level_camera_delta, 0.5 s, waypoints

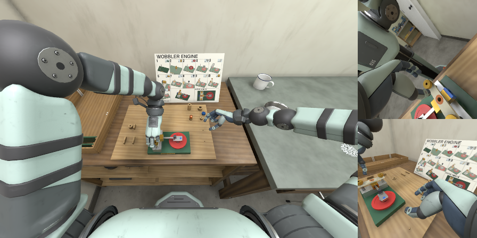R 136 456 315, -67 69 -25, -35 0 94, 24, tips 13 14 104, 13 64 105, 5 36 63, -8 34 55. L -108 454 239, -3 100 -4, 4 4 100, 43, tips 12 -11 105, 20 -67 105, 5 -68 105, -8 -34 55. Base. Head 0 53. Camera 596, 0 80 60, 100 0 0

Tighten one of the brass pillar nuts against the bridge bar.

R500500500t499500500i499501500m500500500r501500500 L487493507490432509501t500500500i500500500m500500500r500500499 B500500500
